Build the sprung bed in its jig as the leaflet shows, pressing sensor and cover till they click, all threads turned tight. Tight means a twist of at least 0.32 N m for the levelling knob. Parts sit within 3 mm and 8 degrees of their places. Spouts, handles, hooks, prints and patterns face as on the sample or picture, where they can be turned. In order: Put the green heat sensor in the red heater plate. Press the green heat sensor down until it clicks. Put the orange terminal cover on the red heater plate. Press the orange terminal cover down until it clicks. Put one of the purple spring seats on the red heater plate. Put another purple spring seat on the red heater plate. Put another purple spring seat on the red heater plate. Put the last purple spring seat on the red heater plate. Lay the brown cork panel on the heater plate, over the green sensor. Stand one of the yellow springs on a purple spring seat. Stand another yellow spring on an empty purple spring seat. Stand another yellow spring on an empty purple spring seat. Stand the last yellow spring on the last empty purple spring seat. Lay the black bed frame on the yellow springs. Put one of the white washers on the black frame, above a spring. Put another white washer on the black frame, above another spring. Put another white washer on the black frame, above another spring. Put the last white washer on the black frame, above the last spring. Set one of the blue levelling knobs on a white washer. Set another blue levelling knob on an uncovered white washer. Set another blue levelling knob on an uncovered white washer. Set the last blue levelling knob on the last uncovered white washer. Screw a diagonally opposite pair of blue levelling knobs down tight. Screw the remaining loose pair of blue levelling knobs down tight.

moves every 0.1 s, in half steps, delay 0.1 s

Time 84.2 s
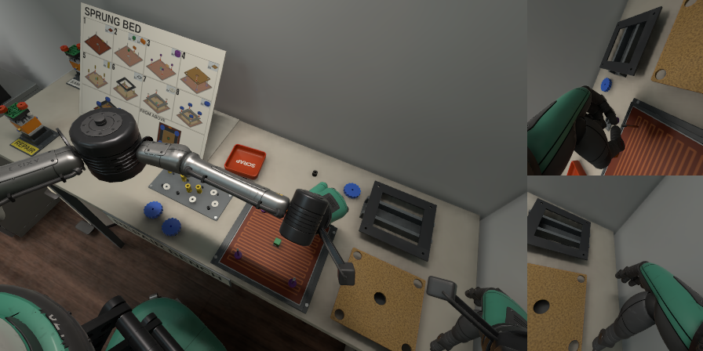C556 R586625269500600501578499563096t515488623i521606624m504606625r487607622l472604602e534585174 L537639317485597520417499444000t518463606i519446608m506457572r490460564l479461558e444592326

L499500501500502500500t500503500i499494500
L500500503499508499500t500510501i499488499
L501500510497514497500t499513500i498486499
L501500516494522497500
L502500520493530495500
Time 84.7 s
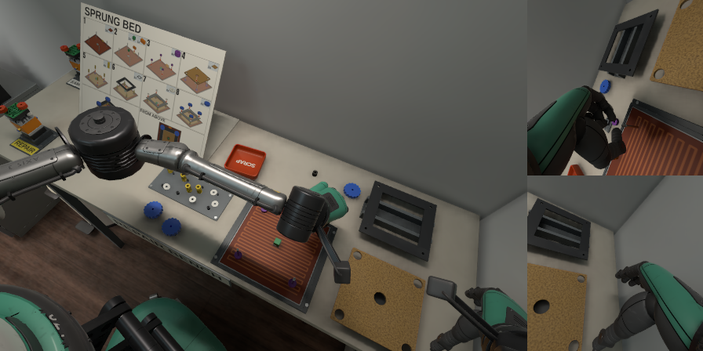C556 R586625268500600501578499563096t515488623i521606624m504606625r487607622l472604602e534585174 L537639318487597520415499448008t517469607i518437607m506456574r490460566l479461560e442592328

L503502521490534495500t500501500
L502504523490536495500
L503502524489538497500
L503502524489538497500
L503504524489536497500
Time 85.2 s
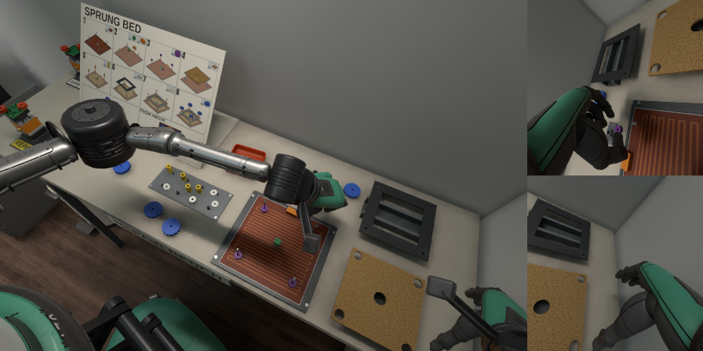C556 R586625269500600501578499563096t515488623i521606624m504606625r487607622l472604602e534585174 L538639324496599515403499477014t517473606i517432607m506456574r490460566l479461560e435595336

L503506524489536497500
L503508524489536500500
L505510523489536500500
L505514523490534501500
L505518520492530500500
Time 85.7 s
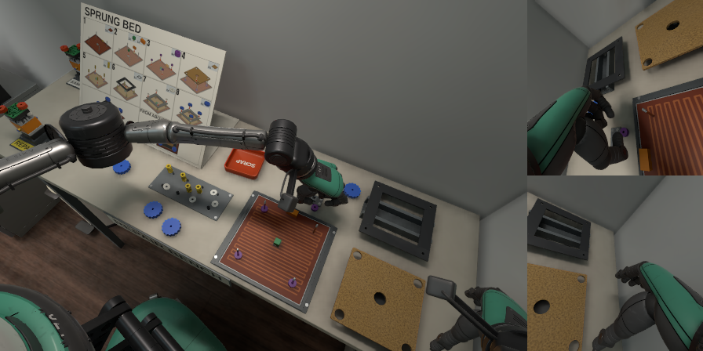C556 R586625269500600501578499563096t515488623i521606624m504606625r487607622l472604602e534585174 L539641330500600505401500510014t517473606i517432607m506456574r490460566l479461560e432599337

L504522513494522500500
L501522507497514500500
L499514501
hold
hold
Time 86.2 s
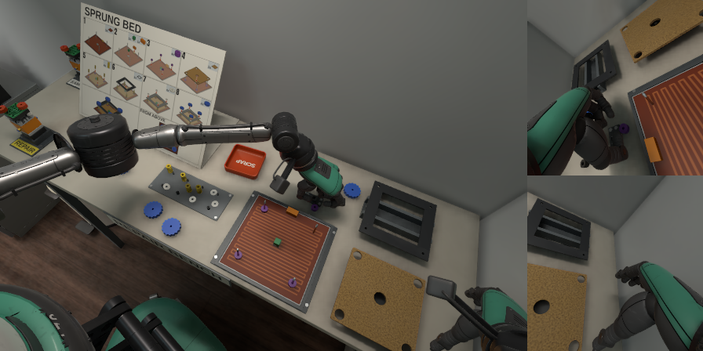C556 R586625269500600501578499563096t515488623i521606624m504606625r487607622l472604602e534585174 L540646333500600500404500528014t517473606i517432607m506456574r490460566l479461560e434602335

hold
L501506501
L501516501e500500500
L500524500
L499526501
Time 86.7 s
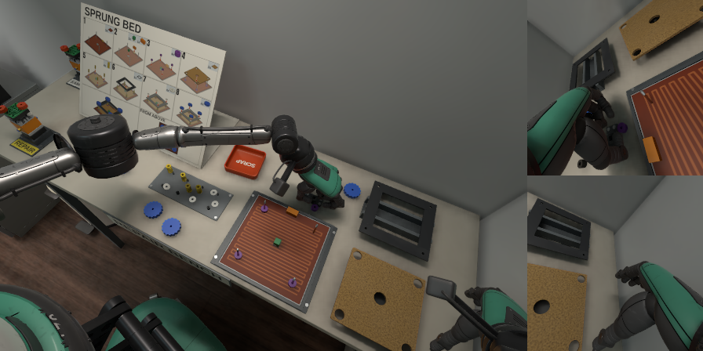C556 R586625269500600501578499563096t515488623i521606624m504606625r487607622l472604602e534585174 L540649333500600500404500527014t517473606i517432607m506456574r490460566l479461560e434602334

L500520500
L500514500
L500508500
hold
hold
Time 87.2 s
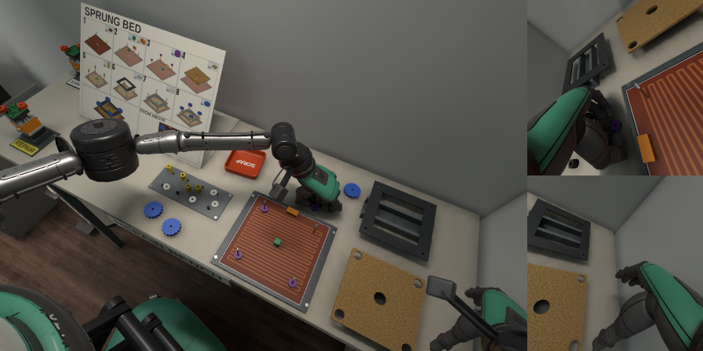C556 R586625269500600501578499563096t515488623i521606624m504606625r487607622l472604602e534585174 L540653333500600500404500527014t517473606i517432607m506456574r490460566l479461560e435604334

Lt500497500i500502500
Lt500495500i500505500
hold
Li500505500
Li500505500
Lt500499500i500505500
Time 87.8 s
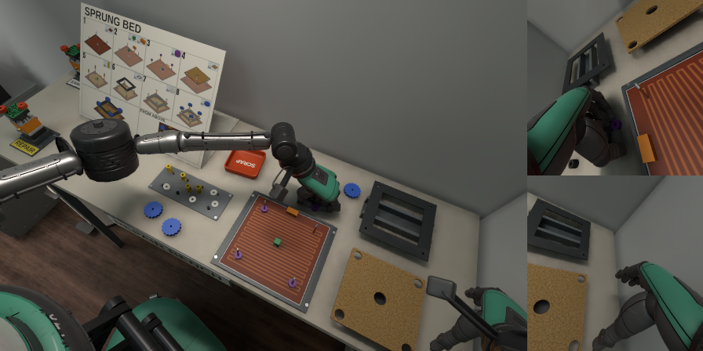C556 R586625269500600501578499563096t515488623i521606624m504606625r487607622l472604602e534585174 L540653333500600500404500527007t517468606i518438608m506456574r490460566l479461560e435604334

Lt501498500i501505500
Lt500501499i500501499
Lt501498498i501502498m500500498r500499498l500500498
Li500503498m500500497r500500497l500500497
Lt500496499m500500497r500500497
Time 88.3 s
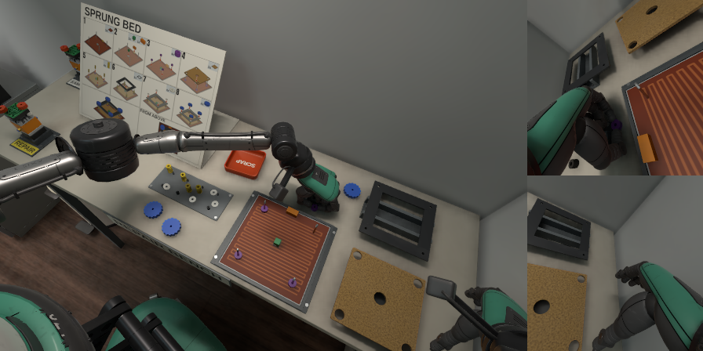C556 R586625269500600501578499563096t515488623i521606624m504606625r487607622l472604602e534585174 L540653333500600500404500527005t518468606i519441607m506456573r490460565l479461559e435604334

Li501504499m500500497r500500497l501500497
Li501504499m500500497r500500497
Lt500497499m500500497r500500497l500500498
Lm500500497r500500497l500500498
L500496500
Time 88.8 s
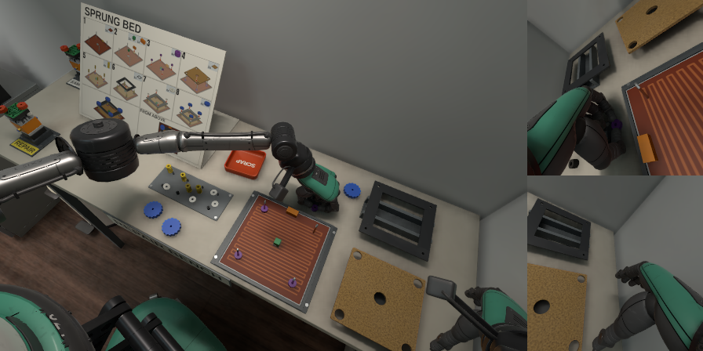C556 R586625269500600501578499563096t515488623i521606624m504606625r487607622l472604602e534585174 L540653333500600500404500527004t517467606i519441608m506456568r490460561l479461555e435604334

L500484500m500500497r500499498l500499498
L500466497
L496446484
L494436467m500499499r499499499l500499499
L492448445500500503500
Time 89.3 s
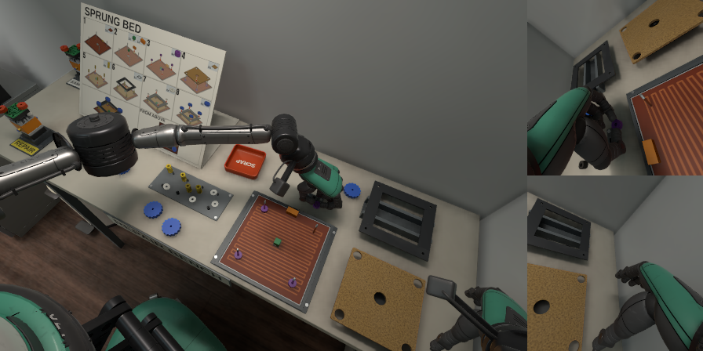C556 R586625269500600501578499563096t515488623i521606624m504606625r487607622l472604602e534585174 L540644331501600500404501527004t517467606i519441608m506456565r491459558l479460553e434602335

L490470430
L491488440e498490504
L493494460499500501500
L498498480
L499500493
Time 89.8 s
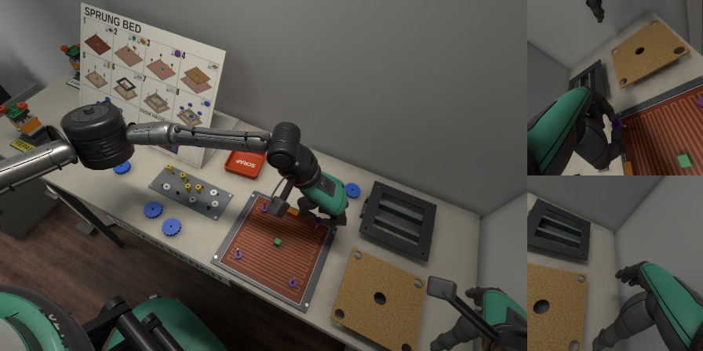C556 R586625269500600501578499563096t515488623i521606624m504606625r487607622l472604602e534585174 L538638317499600500404499527004t517467606i519441608m506455564r490458558l478459552e433598337

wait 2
L500500500
L499502499504500502500
L499504499507500502500
L499506499
L500508500
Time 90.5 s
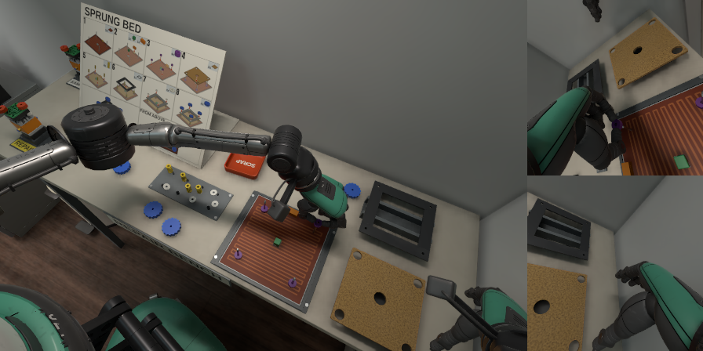C556 R586625269500600501578499563096t515488623i521606624m504606625r487607622l472604602e534585174 L538639317498600502404498527004t517467606i519441608m506455564r490458558l478459552e434598336

L500510500501500501500
L500510500
hold
hold
hold
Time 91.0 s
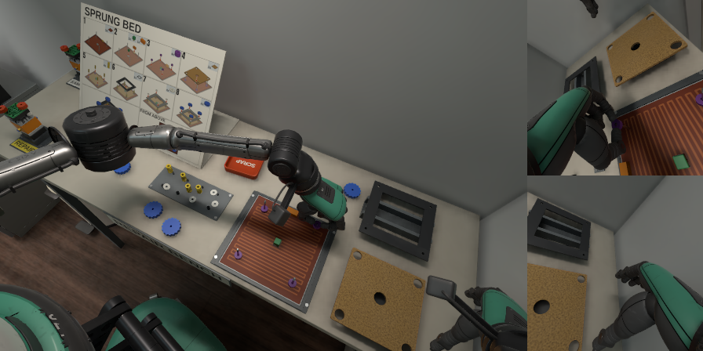C556 R586625269500600501578499563096t515488623i521606624m504606625r487607622l472604602e534585174 L538641317497600503404497527004t517467606i519441608m506455564r490458558l478459552e434599336

Rm500499500
Ri498500500m500485500r500492501l500499501
Ri496500500m500453485r500462496l502480507
Ri495500500m501445465r502437471l505448498
Rm502459453r502448450l507438471
Ri498500500m502483465r502475452l505460452
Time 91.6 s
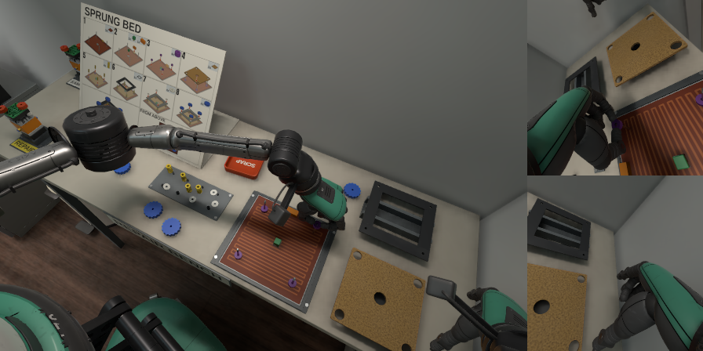C556 R586625269500600501578499563076t515488623i517605624m505553600r488552605l475564607e534585174 L538641317497600503404497527004t517467606i519441608m506455564r490458558l478459552e434599336

Rr501496474l502487464
Rl500500483
Rl500501496
Rr500500498l500501497 L500506500
Rr500500499 L499516499
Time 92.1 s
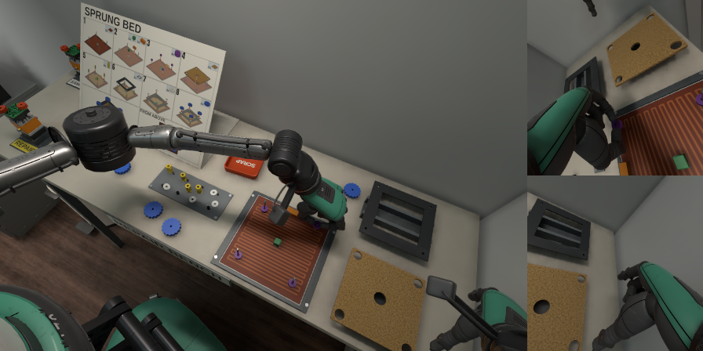C556 R586625269500600501578499563072t515488623i515606624m506543575r490540567l478539561e534585174 L538641317497600503404497527004t517467606i519441608m506455564r490458558l478459552e434599336

L499526499
L499534501
L500534500
L500528500
L500518500t500499500i500502499
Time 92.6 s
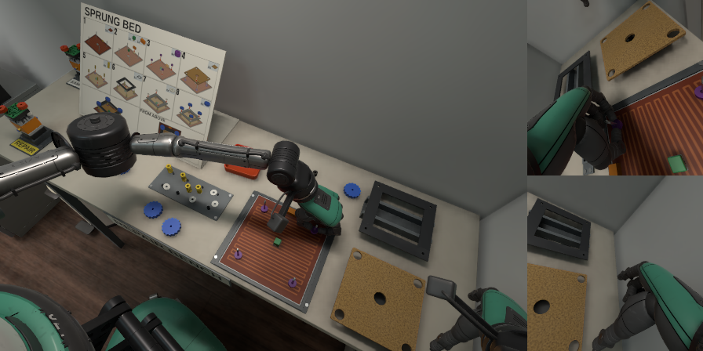C556 R586625269500600501578499563072t515488623i515606624m506543575r490540566l478539560e534585174 L538649317497600503404497527004t517467606i519441608m506455564r490458558l478459552e434602335

Lt500500499i500501500
Lt500501500i500499500
Lt500502500i500498500
Lt500503500i500497499
Lt500503501i500497500
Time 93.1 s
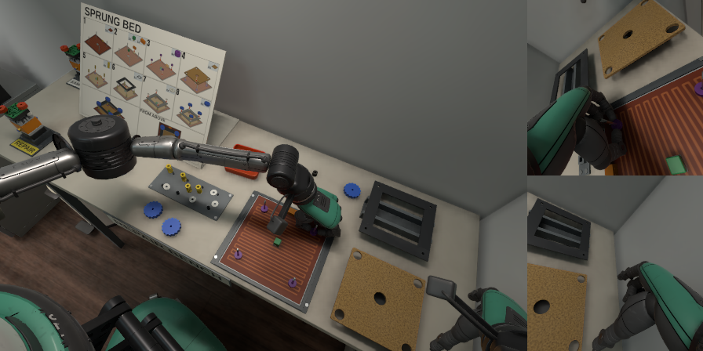C556 R586625269500600501578499563072t515488623i515606624m506543575r490540566l478539560e534585174 L538651317497600503404497527007t517469607i518439608m506455564r490458558l478459552e434603335

Lt500505500i499494500m500501504r500500502l500501502
Lt500503500m500500506r500500504l500501504
Lm500500506r500501503l500501503
Lm500500505r500500502
R499500499500500503500t500505501i500495501 L500490500m500501504r500500502l500500502
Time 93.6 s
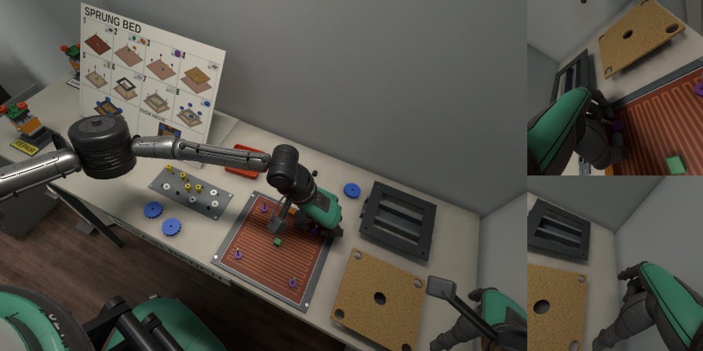C556 R586625269500600501578499563072t515488623i515606624m506543575r490540566l478539560e534585174 L538651317497600503404497527014t517474607i517433608m506456571r490459561l478460555e434603335

R496504498503502509500t500511502i500490502 L499474499r500500502
R493508495506504516500t500509502i500492502m500500499r500500499 L500460494497492500500r500500502
R488514492508508523500t500522502i500479503m500500497r500501498l501500498 L503456489490480501500r500500502l501500502
R485516490509510530500t500502500i500497500m500501500r500501500l501500500 L505462485487470501500t499505500i499495500r500500502
R485520490510510534500t500508501i500491501m500500499r500500499l501500499 L506476480486468502500t498511500i499489499
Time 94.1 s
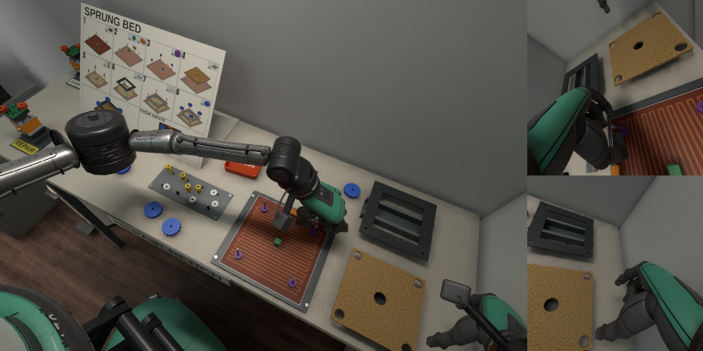C556 R584628268487599506580507560045t515506626i515587628m506543573r490540565l479539559e533585173 L538643315497600498402497518014t517474607i517432608m506457574r490459564l478460558e434601335

R483520488510512534500t501523498i501477497m500500498r500500498l500501498 L506486480484466501500t497515507i498485507r500501501e501492501
R483522488511514533500t500498499i500502499m500500501r500500501l500500501 L505490479485466498500t498515514i498484516r500501501l500501501
R485520490511514533500t501510499i501492499m500500499r500500499l500500499 L504494480485466498500t499516516i499484516
R485518490512514530500t499481499i499520499m500500502r500500502l500500501 L504496480485466498500t501510510i500491508
R486516491509512524500l500500501 L504498480486466497500t502506504i501496502
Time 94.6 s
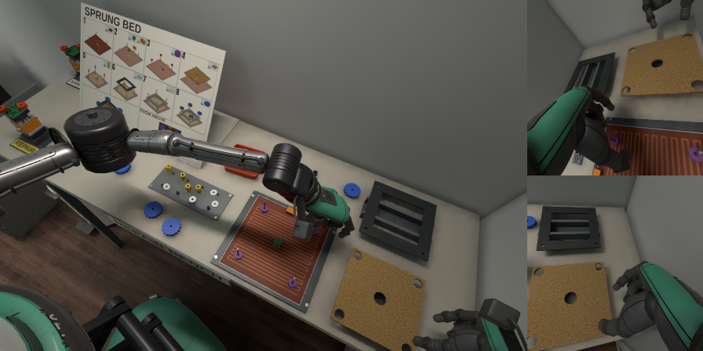C556 R579633265459589519581527552032t516514626i516579627m506544573r490540565l479539558e532586172 L540640309500599484401498487050t515497623i515407625m506457574r490460566l478461560e434600336

R490512493508510517500 L504498480487466495500t500503501i500499500
R494506497504506510500t500495499 L504500480486466494500t500502500
R496502498501502504500 L504500480486466494500t499501500
L501500480486466494500
L502498479486466491500e499508499
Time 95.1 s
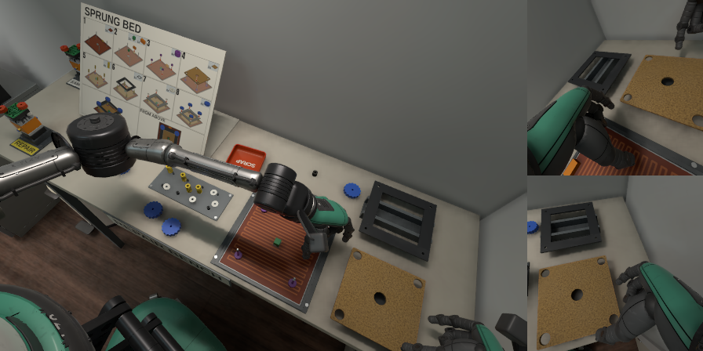C556 R576635264450583525581534549054t515499625i515594626m506543574r490540566l479539560e531586170 L541639303512596473410499457055t515501625i515405625m506457574r490460566l478461560e433602335

L502498479488466490500
L502500479488466490500
L501500477489466491500
L502498476489466488500
L502500476489466488500
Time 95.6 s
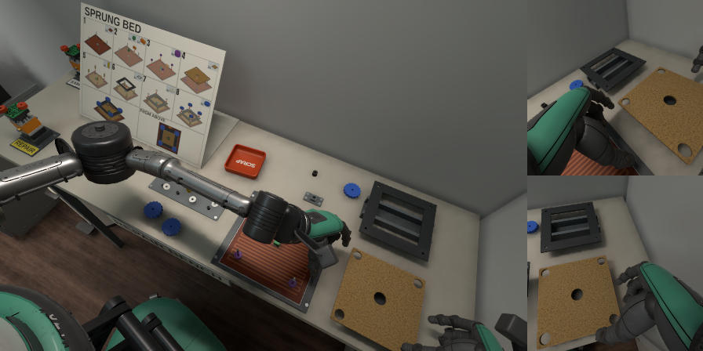C556 R576635264450583525581534549055t515499625i515594626m506543574r490540566l479539560e531586170 L543639298530590469427500432055t515501625i515405625m506457574r490460566l478461560e434606334

L504502477490466490500
L502500476492468488500
L501498477493470487500e512510481
L501500483495474488500e512504483
R500500500 L502500487496482493500e512496489
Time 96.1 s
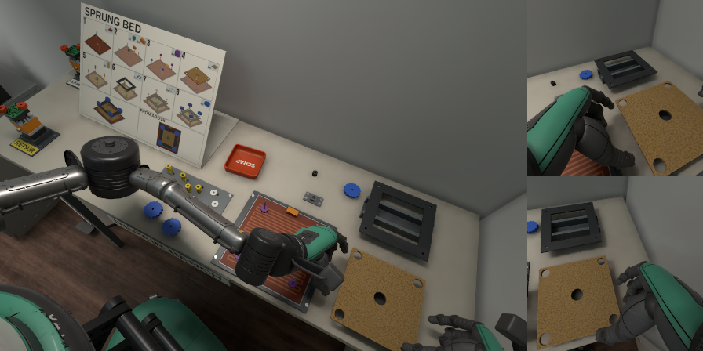C556 R576635264450583525581534549055t515499625i515594626m506543574r490540566l479539560e531586170 L544639292548583473450501413055t515501625i515405625m506457574r490460566l478461560e436611329

L500502492499490496500e509494495
L500498497
hold
hold
hold
R500514500 L503514497499498501500e504492499
